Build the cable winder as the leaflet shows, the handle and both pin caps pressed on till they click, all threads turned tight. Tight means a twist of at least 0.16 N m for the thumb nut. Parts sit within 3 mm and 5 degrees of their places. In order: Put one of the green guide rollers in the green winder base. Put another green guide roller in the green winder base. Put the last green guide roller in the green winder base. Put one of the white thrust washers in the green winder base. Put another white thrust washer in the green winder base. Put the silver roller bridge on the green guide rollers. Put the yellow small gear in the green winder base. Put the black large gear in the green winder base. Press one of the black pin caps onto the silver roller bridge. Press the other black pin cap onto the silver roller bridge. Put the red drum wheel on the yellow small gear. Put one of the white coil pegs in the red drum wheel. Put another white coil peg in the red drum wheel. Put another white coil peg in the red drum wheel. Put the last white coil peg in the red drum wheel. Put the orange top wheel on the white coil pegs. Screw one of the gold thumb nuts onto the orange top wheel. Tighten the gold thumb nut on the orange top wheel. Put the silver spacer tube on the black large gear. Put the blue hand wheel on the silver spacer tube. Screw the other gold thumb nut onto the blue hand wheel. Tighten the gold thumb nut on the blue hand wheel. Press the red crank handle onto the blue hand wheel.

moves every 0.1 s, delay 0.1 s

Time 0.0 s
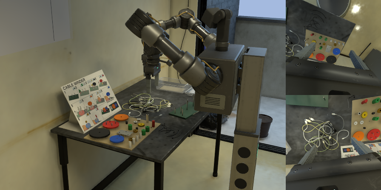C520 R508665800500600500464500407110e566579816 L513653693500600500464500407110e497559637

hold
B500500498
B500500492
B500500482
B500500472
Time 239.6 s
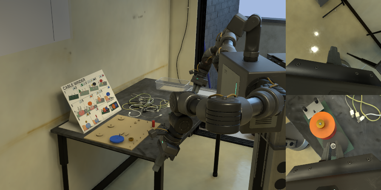C520 R584711819464590476445501584014e628606786 L513684544458591494487500599000e562605493

R501510500
R500504500
hold
hold
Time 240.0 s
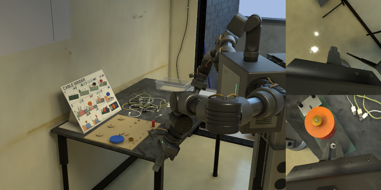C520 R584715819465590476445501584014e627607786 L513684544458591494487500599000e562605493

hold
R501500500500500500510
R501500500500500500508
hold
R500500500
R500497500
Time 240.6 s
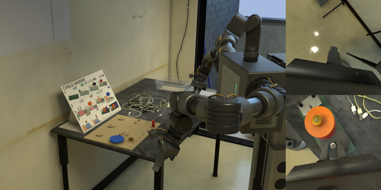C520 R585715819465590476445501584022e627607786 L513684544458591494487500599000e562605493

R500491500
R499480499
R495467497
R484466489500501500540
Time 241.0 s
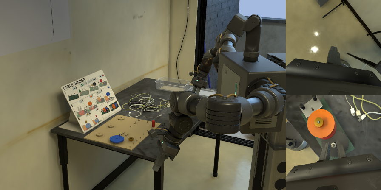C520 R584710819465590476446501584022e628605785 L513684544458591494487500599000e561605493

R469474479500502500540
R455486470500502500540
R450494467500501500540e493497501
R450498467500501500540
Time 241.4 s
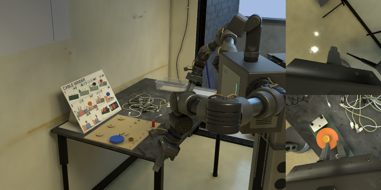C520 R572701810464591478447500585024e628596783 L513684544458591494487500599000e561605494

R450498467500502500540
R450498467500503500540
R450499467500502500530
R449499466500502501500
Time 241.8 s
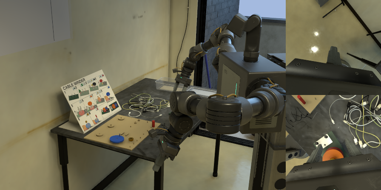C520 R550700795464591479450500587088e621598785 L513684544458591494487500599000e562605493

R449499466499502501500e477516507
R451499466499502500500e474518507
R452500465500502500500e472522507
R452501464501502500500
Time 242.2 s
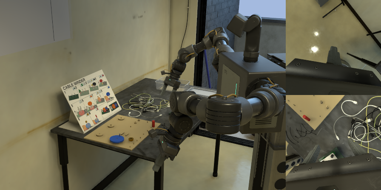C520 R534700784463591479452501588091e614603787 L513683544458591494487500599000e562605493

R452501462500502500500
R454502461500502500500
R456503460500502500500
R457504459500502501500
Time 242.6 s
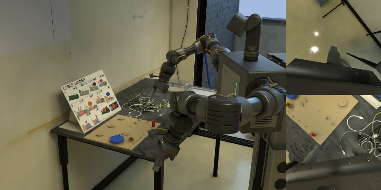C520 R516701769463591481455500589091e600612789 L513684544458591494487500599000e561605493

R458504457
R460505457500501500500
R461505455
R462507453500499500500
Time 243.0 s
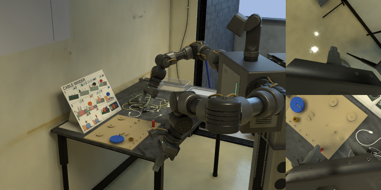C520 R500703752462591481456500590091e584622787 L513684544458591494487500599000e561605493

R465508452500498500500
R467509451501498500500
R469510450501498500500
R469510449
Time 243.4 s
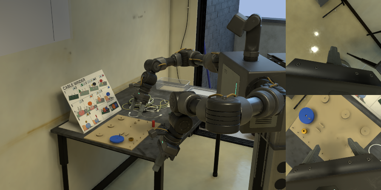C520 R485706731463591481454500589091e561635777 L513684544458591494487500599000e561605493

R471511448500499500500
R472511448500499500500
R472511448500498501500
R472511449
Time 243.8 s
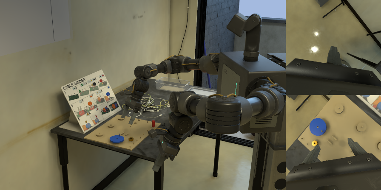C520 R475710713463591480453500588091e549641768 L513684544458591494487500599000e561605493

R473511451500499500500e464511462
R477513457500499500500e470509465
R483514468
R490513482
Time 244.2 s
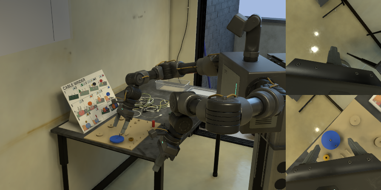C520 R465715695463591479451500587091e535646753 L513684544459591494487500599000e561605493

R496511493
R499508498
R501504500
hold
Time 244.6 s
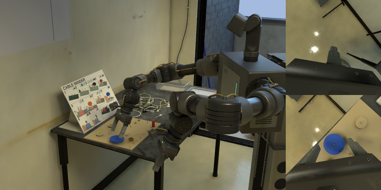C520 R464719691463591479451500587091e532648748 L513684544458591494487500599000e561605493

hold
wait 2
R500503500500499500500
R500507499
R500512499
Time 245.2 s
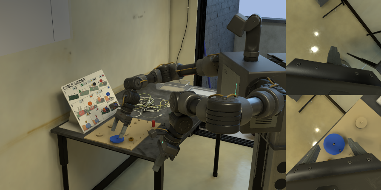C520 R464720692463591479451500587091e533648749 L513684544458591494487500599000e562605493

R500515499
R501514500
R501511500
R500506500
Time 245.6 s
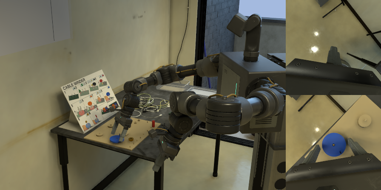C520 R464725691463591479450500587091e533651748 L513684544458591494487500599000e562605493

R500504500
hold
hold
hold
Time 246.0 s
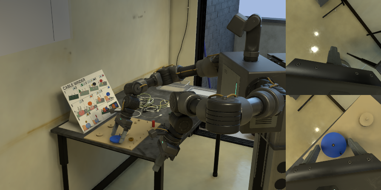C520 R464727691463591479450500587091e533652747 L513684544458591494487500599000e561605493

R500500500500500500460
R500500500500500500460
R500500500500500500460
R501500500500500500490
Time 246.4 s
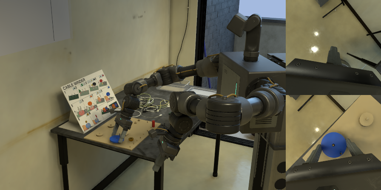C520 R464727691463591479450500587078e533652747 L513684544458591494487500599000e561605493

R501496500500500500490
R500490500500500500490
R502481505
R508476515500501500500
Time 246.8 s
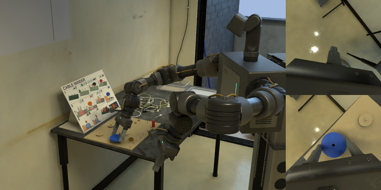C520 R464723692463591479450500587078e533650748 L513684544458591494487500599000e561605493

R516474529
R523478542499501500500
R528482550499501500500
R530486554500502500500
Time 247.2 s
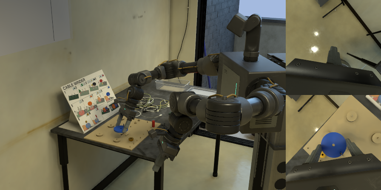C520 R472715706463590479452500588078e543644761 L513684544458591494487500599000e562605493

R529485553500502500500
R529486553500502499500
R530486552500502499500
R531486552500502500500
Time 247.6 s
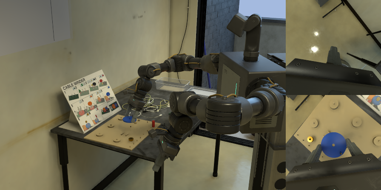C520 R481710724462590480454500589078e554639772 L513684544458591494487500599000e562605493

R533487552500502500500
R535488551500502500500
R537489549
R538490547500502500500
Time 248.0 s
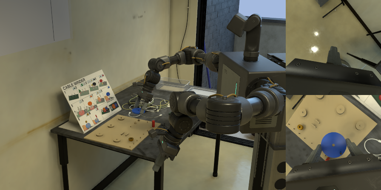C520 R496704747462590482457500590078e577627785 L513684544458591494487500599000e562605493

R540491546
R543492546500502500500
R545493544500502500500e547469505
R546494543500502500500
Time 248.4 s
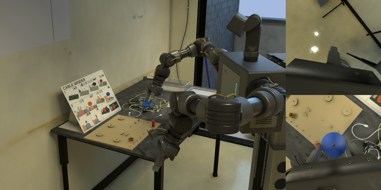C520 R512701765461590483459500591078e595614789 L513684544458591494487500599000e562605493

R547495541500502500500
R548495540
R549496539500502500500
R550497538e535478493
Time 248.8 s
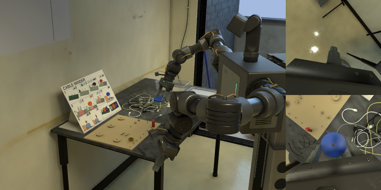C520 R530699781461590484461500592078e611603788 L513684544458591494487500599000e562605493

R551498536499502500500e535482492
R552499536500502500500e531486492
R552499534500502500500e529487491
R552499535500502500500e526488491
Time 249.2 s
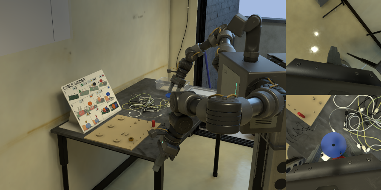C520 R547699793460590484463500593078e621598785 L513683544458591494487500599000e562605493

R552499534500502499500e522492492
R552499535500502499500
R552499534
R551500534500502500500
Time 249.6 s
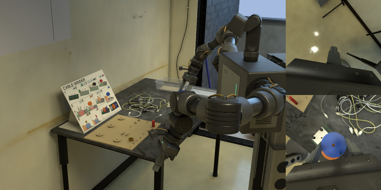C520 R568699807460591485466501594078e630594782 L513684544458591494487500599000e562605493

R545502530
R534506523
R521509514501501500500
R509511506
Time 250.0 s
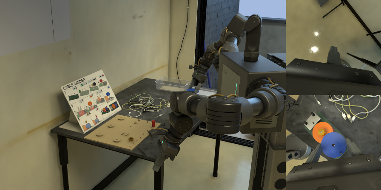C520 R583700818460590485467501594078e635595781 L513684544458591494487500599000e562605493

R502508501
R500504500
hold
hold
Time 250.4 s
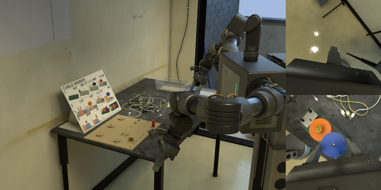C520 R585703819460591486468500595078e635597781 L513684544458591494487500599000e562605493

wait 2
R500502499
R500504499
R500505499
R501504500
R501504500
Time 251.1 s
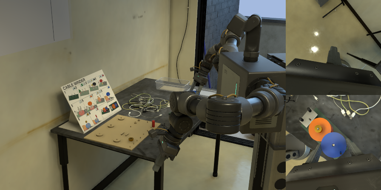C520 R585704819460591486468500595078e635598782 L513684544458591494487500599000e562605493

R500505500
R500513500
R500519500
R500516500
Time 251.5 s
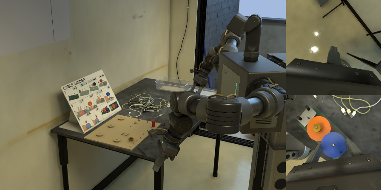C520 R585708819460590486468500595078e634600782 L513684544458591494487500599000e562605493

R500508500
hold
hold
hold
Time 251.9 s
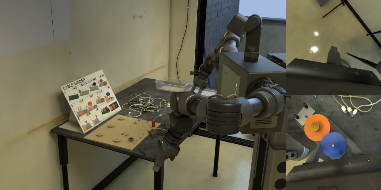C520 R585710819460590486468500595078e634602783 L513684543458591494487500599000e562605493

R500503500499499500510
R500503500500499500508
hold
R499500500500500500500
R500495500
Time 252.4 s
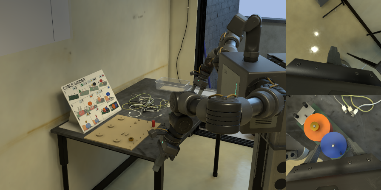C520 R585711819460590486467500594086e633603783 L513684544458591494487500599000e562605493

R501489500
R494484495500500499500e504488496
R482482486500501498500
R469484475501500498460
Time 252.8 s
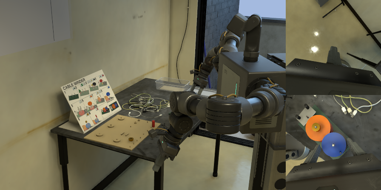C520 R584708818460591486467500594086e634600783 L513684544458591494487500599000e561605493

R459490467501500498460
R453495462501500498460
R452498461500500497470
R451498461500500497500e479505507
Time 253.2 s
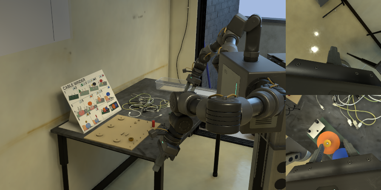C520 R570703807463592487468500595056e631596782 L513684544458591494487500599000e561605493

R452498462500500497500
R452497462501500498500
R452498461501500497500
R452498461
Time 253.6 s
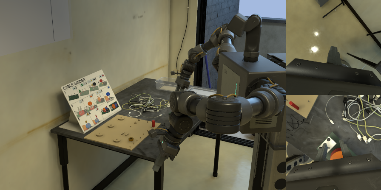C520 R551703792466593488468501595040e622598785 L513684544458591494487500599000e561605493

R452499460501500498500
R454500460501500497500
R455501458
R456502457500500497500
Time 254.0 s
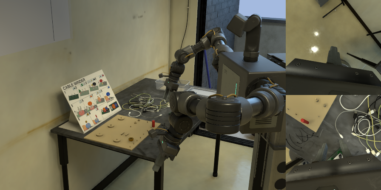C520 R531702774470595489468500595040e604607788 L513684544458591494487500599000e561605493

R457503455501500497500
R459504454501500497500
R460505453501500497500
R462506452501500496500
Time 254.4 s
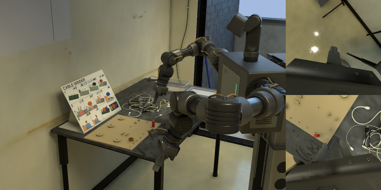C520 R517703759473596490468501595040e589618788 L513684544458591494487500599000e561605493

R465508450502500494500e434534477
R468509449503500493500e434525472
R470510448503500493500e433514466
R474512446503501493500e436507462
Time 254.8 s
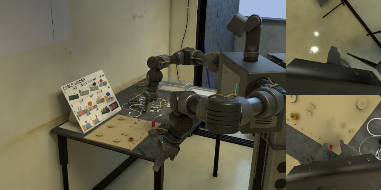C520 R502707737481598492468501595040e559633776 L513683544458591494487500599000e561605494

R476514445503501493500e439499459
R478515445502500493500e442494455
R478515445502500493500e445489451
R479515446502500494500e449487447
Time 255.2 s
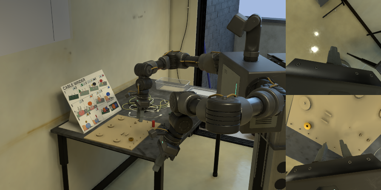C520 R494712718489599496469501595040e541632764 L513684544458591494487500599000e561605493

R479515446502500494500e453487443
R482515454502500495500e463488448
R486516465501500496500e473493457
R492515479501500498500e485502473
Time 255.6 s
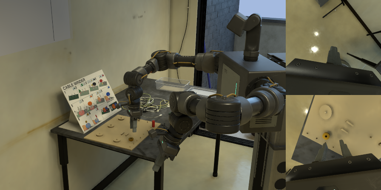C520 R486718698498600498469501595040e524628742 L513684544458591494487500599000e561605493

R497512491e494506488
R500509498
hold
hold
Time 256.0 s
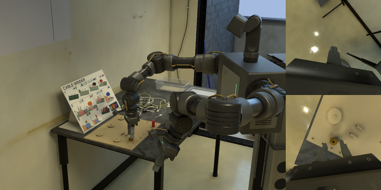C520 R484723693500600499469501595040e520629735 L513683544458591494487500599000e562605493

hold
hold
hold
hold
hold
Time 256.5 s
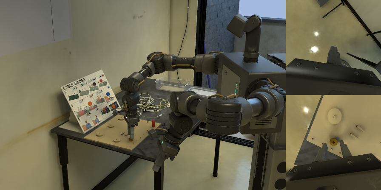C520 R484723693500600499469501595040e520629735 L513684544458591494487500599000e562605493

R501504500
R501509501
R500513501
R500512501
R500509500
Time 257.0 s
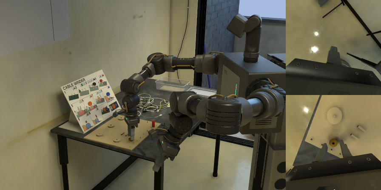C520 R484726693500600499469501595040e520631734 L513684544458591494487500599000e562605493

R500504500
hold
R500500500
R500500500500500500460
